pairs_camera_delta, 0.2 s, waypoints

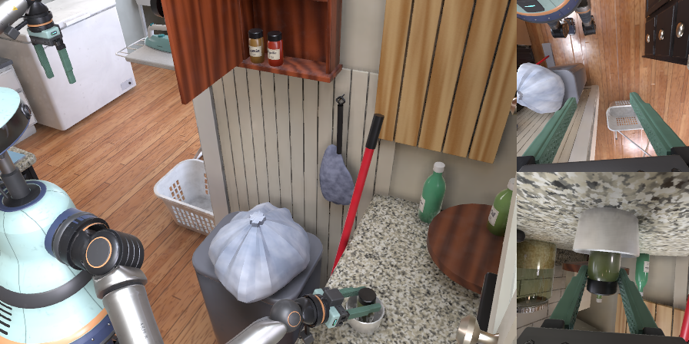R 258 299 1034, 88 -1 48, -42 -53 74, 43. L -553 -268 1229, 7 79 61, -87 -25 43, 80. Camera 1876, -7 -79 -61

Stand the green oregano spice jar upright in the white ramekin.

R: position x=-1 y=+4 z=+4 rotation rx=+0.0 ry=-0.1 rz=+0.0 grip=-10 | L: position x=+0 y=+0 z=+0
